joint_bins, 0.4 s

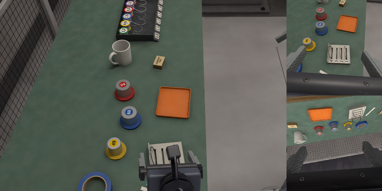R joints -5 -14 -4 127 33 39 111, 380 -138 317, 50 61 -62, -71 69 10, 110. L joints 38 -3 -6 111 48 59 63, 407 360 287, 66 -48 -58, -64 -76 -10, 110. Torso joints 510. Camera 175 588 938, 50 -39 -78, -69 -72 -8

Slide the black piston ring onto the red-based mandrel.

112 162 133 122 142 112 92 153 128 128 128 128 128 128 128 255 128
